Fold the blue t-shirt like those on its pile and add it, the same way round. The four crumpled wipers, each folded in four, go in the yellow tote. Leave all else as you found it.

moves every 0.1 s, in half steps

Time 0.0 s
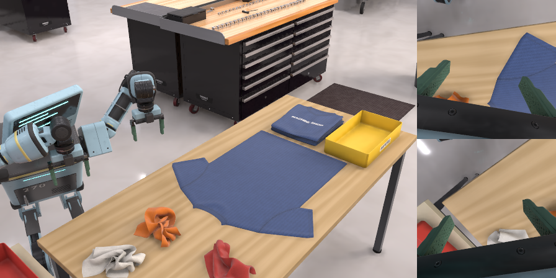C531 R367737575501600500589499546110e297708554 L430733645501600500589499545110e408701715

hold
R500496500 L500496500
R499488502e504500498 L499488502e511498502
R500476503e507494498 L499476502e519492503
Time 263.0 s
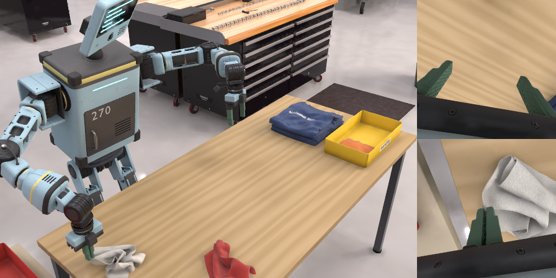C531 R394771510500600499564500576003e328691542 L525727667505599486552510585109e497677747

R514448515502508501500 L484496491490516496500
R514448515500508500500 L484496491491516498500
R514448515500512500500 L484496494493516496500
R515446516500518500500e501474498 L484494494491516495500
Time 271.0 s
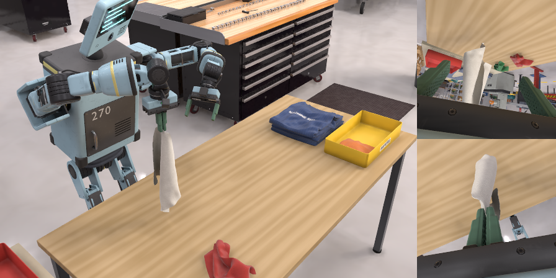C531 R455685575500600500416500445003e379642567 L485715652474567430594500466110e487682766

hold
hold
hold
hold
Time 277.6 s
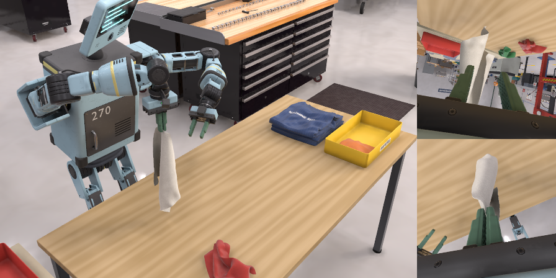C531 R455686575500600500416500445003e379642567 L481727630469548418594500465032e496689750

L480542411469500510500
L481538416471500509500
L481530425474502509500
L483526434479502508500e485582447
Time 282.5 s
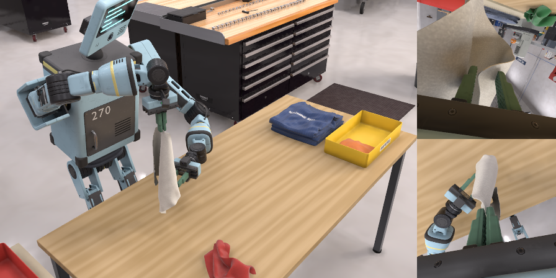C531 R455685575500600500416500445003e379642567 L462744574460503409592500460030e480736701

L500500500500502500490
L501500498500500500475
hold
L500500500
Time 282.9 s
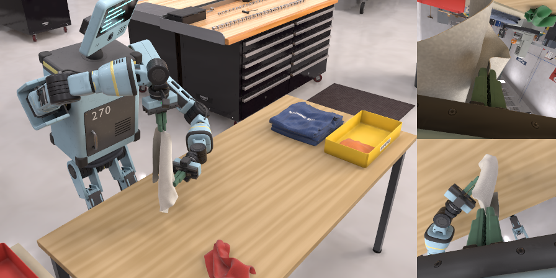C531 R455685575500600500416500445003e379642567 L462744574459503409591500459002e480736700

hold
hold
hold
hold
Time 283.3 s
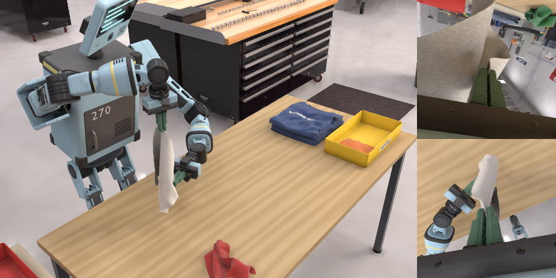C531 R455685575500600500416500445003e379642567 L462744574459503409591500459002e480736700

hold
hold
hold
hold
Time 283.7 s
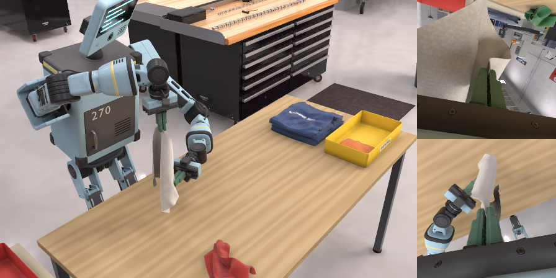C531 R455685575500600500416500445003e379642567 L462744574459503409591500459002e480736700

hold
hold
hold
hold
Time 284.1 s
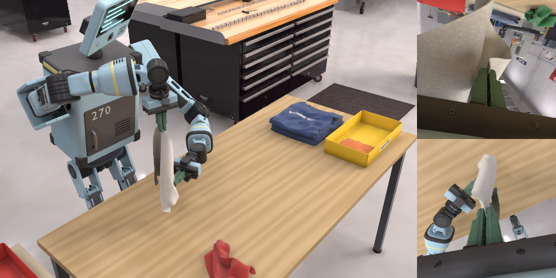C531 R455685575500600500416500445003e379642567 L462744574459503409591500459002e480736700

hold
hold
R500500500500498500500
R500500500500492500500 L505498504504502498500
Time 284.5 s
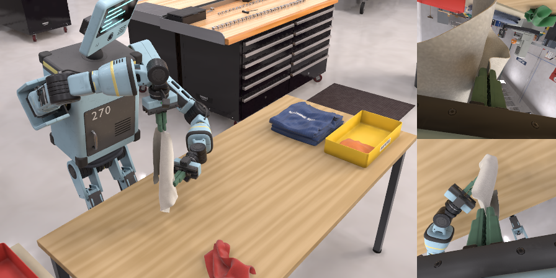C531 R455686575500600500417500444003e379642567 L462744574459504409591500459002e480736700

R502502501500486500500 L511496509510502495500
R504504501500476500500 L518494516512504492500
R506508500500468500500 L523492523516506490500e548438513
R506510500500464500500 L527490527519508490500e549428514
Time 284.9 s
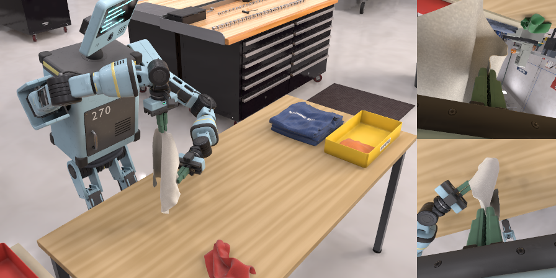C531 R456687575500600500429500429003e380643566 L466742578457515411590499456002e487727702

R506510500501464498500 L530486526519506490500e543428514
R506510500501466498500 L530486526519506490500e536434513
R507512498500466500500 L533484529519506490500e532434512
R507512498500464500500 L533482529519508490500e528434511
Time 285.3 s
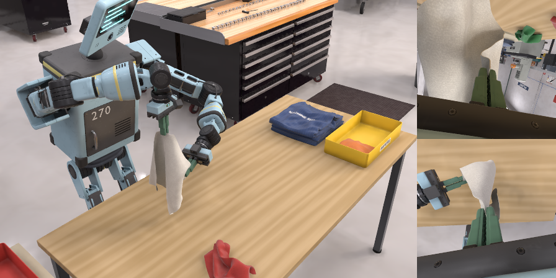C531 R457689574500600500450500413003e381645566 L473739584455530416588499452002e496713705

R507512498501464498500 L535482530521508489500
R508514497503466497500 L535484530523506489500
R510514498504466495500 L535480530522506487500
R510516498502466494500 L536478532523506486500
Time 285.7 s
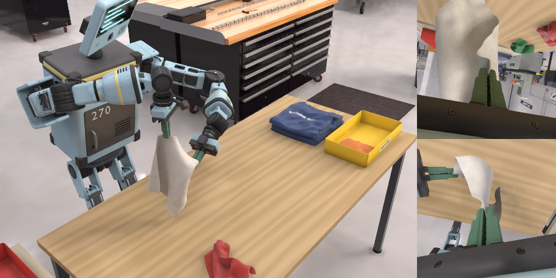C531 R459692574502600502475503403003e382648565 L480735591455547424586499448002e500699707

R511518496502466494500 L539478534523506486500
R511518496502464494500 L542476534523506486500
R512520495504464495500 L542474534523508486500e506446500
R512518495504466495500 L540472533523508486500e503446497
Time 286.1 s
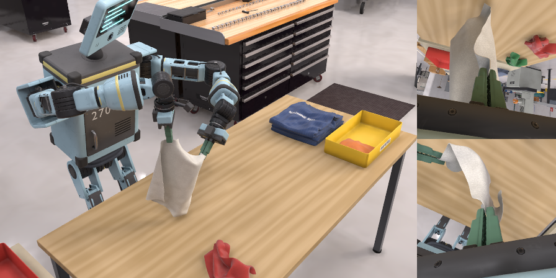C531 R462696573505600505501505400003e383652563 L489729598457563436583499444002e502688708

R512520495502466494500 L537474530522506484500e501450496
R511520496502466494500 L534476528522506484500
R511522496502466494500 L533476526525506484500
R512520495502466491500 L533474523525506484500
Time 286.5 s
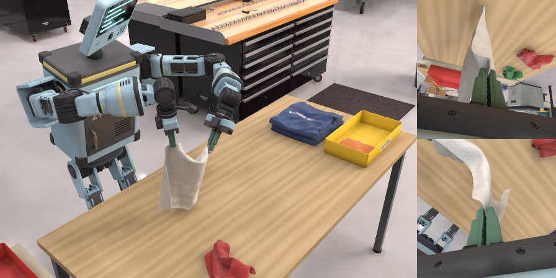C531 R464700572508599508527506404003e384656562 L497724604463578449580500440002e502678707

R512522495502466491500 L531474522523506483500
R512524495504466490500 L528474522523506483500
R514522496504466490500 L531474522523506480500
R515522495502468489500 L528474519523506480500
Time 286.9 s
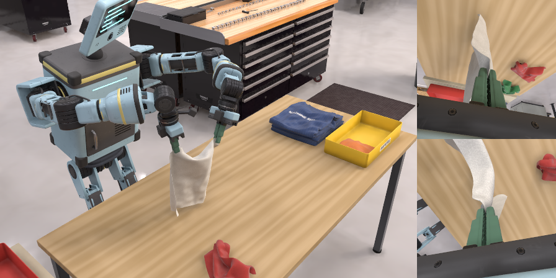C531 R467705571512598512550505414003e384661561 L503718609472589465578499437002e501670703

R515524495502468489500 L527474518522504482500
R512526495504466490500 L525474517523504483500
R512524495504468490500 L524476516523506483500
R511518496502474491500 L518480510519506485500e486468474
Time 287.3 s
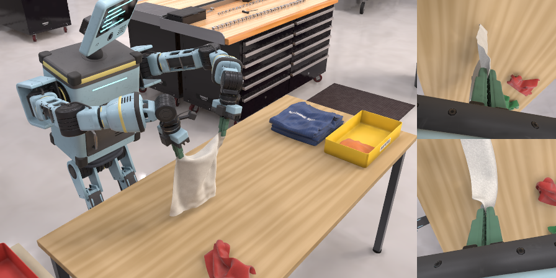C531 R470710570516597518570501428003e384666560 L508713612483597480575500434002e498664697

R508514497501482493500 L510486506512502489500
R504506498501490496500 L506492505507500495500
L502498501
R500500500
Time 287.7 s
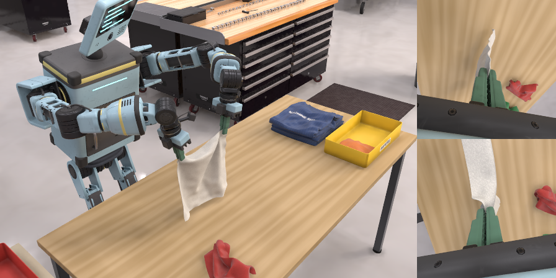C531 R471712569517597519574500433003e384668560 L509711613486598485575500434002e497660694

hold
hold
hold
hold
